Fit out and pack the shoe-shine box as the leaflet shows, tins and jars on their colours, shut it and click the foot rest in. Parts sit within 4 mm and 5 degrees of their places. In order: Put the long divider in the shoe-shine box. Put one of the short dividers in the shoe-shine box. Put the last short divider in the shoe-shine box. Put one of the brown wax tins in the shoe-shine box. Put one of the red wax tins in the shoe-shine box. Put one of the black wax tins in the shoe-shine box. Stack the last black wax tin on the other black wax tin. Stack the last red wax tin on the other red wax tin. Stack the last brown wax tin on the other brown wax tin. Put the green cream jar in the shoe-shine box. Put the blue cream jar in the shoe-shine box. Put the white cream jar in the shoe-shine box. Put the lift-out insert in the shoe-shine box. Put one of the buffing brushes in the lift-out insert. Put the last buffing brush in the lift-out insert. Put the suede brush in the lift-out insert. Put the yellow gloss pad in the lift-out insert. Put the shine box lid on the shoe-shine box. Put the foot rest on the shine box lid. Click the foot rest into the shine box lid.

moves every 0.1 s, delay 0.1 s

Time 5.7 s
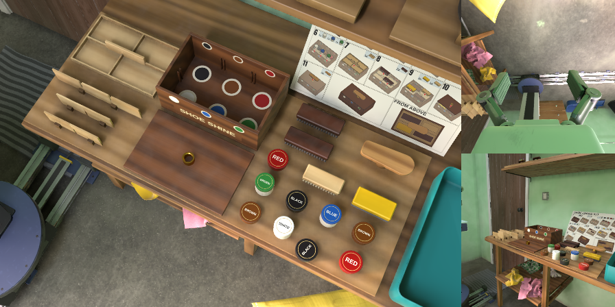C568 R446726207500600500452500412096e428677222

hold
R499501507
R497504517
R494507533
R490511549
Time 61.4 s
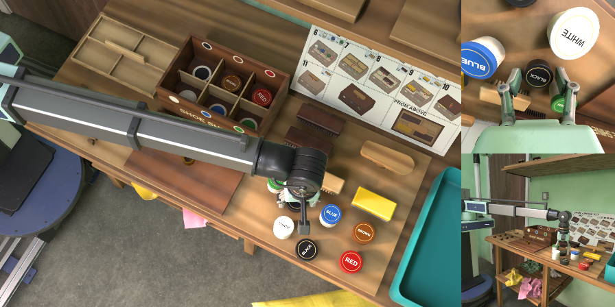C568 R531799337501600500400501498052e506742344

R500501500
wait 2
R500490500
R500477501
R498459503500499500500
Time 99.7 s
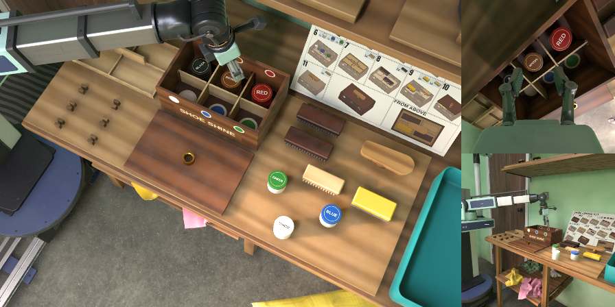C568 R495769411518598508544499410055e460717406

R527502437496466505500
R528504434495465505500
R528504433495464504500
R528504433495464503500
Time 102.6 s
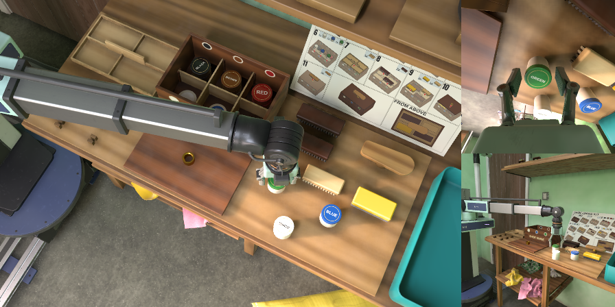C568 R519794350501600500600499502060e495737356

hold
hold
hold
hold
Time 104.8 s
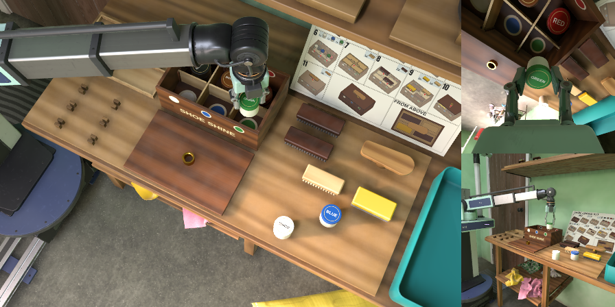C568 R503763387501600500598500521045e479710389

hold
hold
hold
R500507500
R500516500500501500500
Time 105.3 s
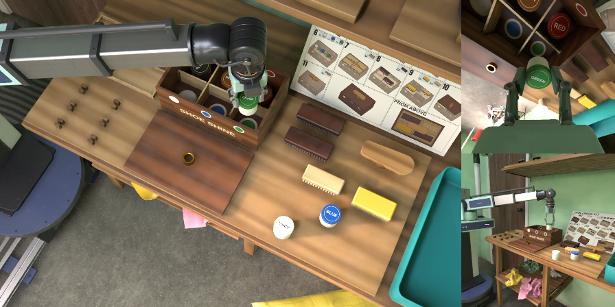C568 R503764388501600500598499522045e478711390

R500529500
R500538500
R500541500
R500540500
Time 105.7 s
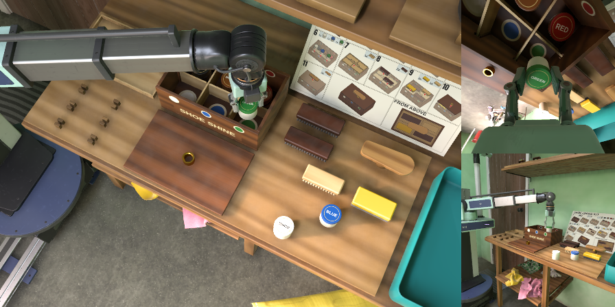C568 R503772388501600500598499521045e478718390

R500537500
R500535500
R500532500
R500527500
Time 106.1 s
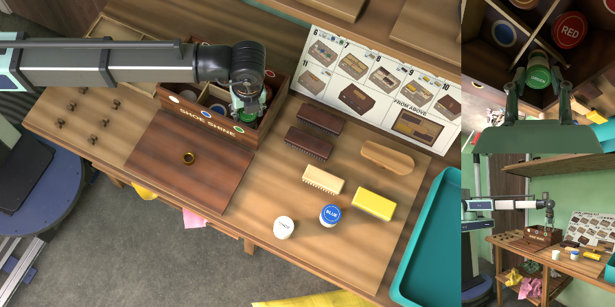C568 R503784388501600500598499521045e478729390

R500517500
R500509500
hold
hold
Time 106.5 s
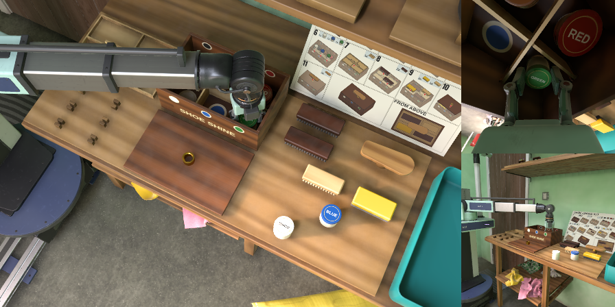C568 R503792388501600500598499521045e478735390

R500501500500500500510
R500501500500500500505
hold
hold
hold
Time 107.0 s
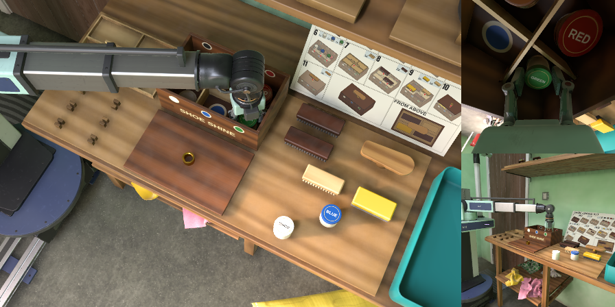C568 R503792388501600500598499521050e478736390

hold
R500495500
R500487500
R500475500
R500463500
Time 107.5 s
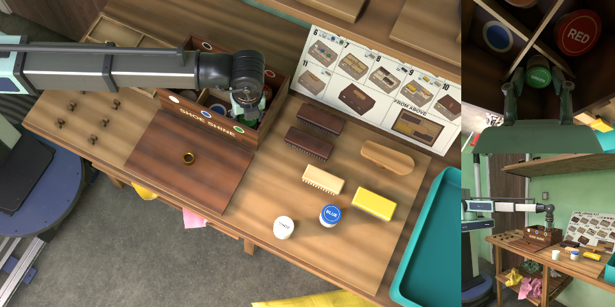C568 R503791388501600500598499521050e477734390

R500454499
R501449498
R506454492
R514467483500501501500
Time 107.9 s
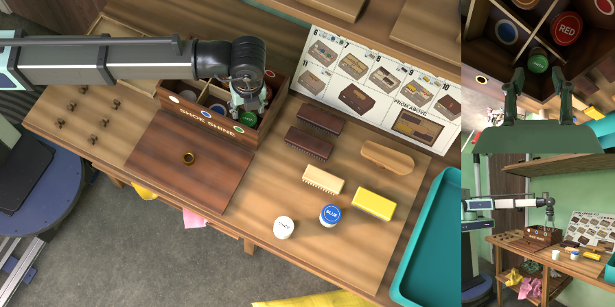C568 R503777388501600500598499521050e478722390

R524483471500503501500
R532497460500504501500
R538505453500505500510
R541508449500505500500
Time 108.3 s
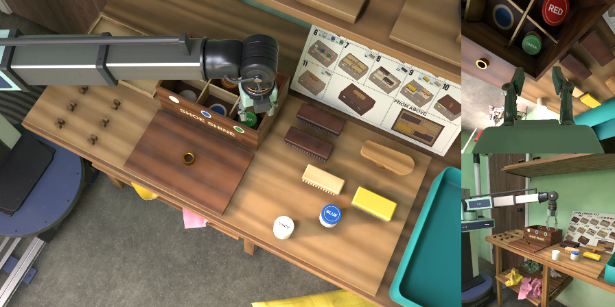C568 R509769380500600500598500519050e484715382

R542509448500505500500
R543509447500505500500
R543510448499505500500
R543510447499505500500
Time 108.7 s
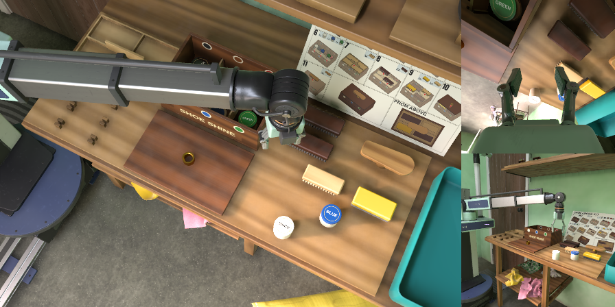C568 R522772363500600501599500513060e498717367

R542510448499505500500
R542511447500505499500
R541515449500505499500
R539519452500505500500
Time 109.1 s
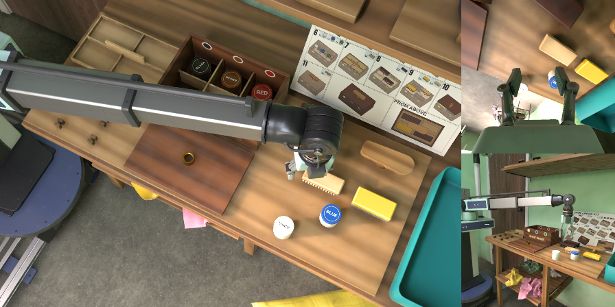C568 R536775345499600500600500507060e512720351

R533521460500504500500
R525520469499503500500
R515515480
R507508490
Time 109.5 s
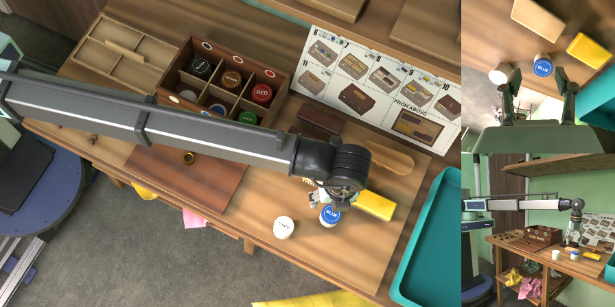C568 R547781330499600501600501503060e524726337

hold
hold
hold
R500511500
R500522500
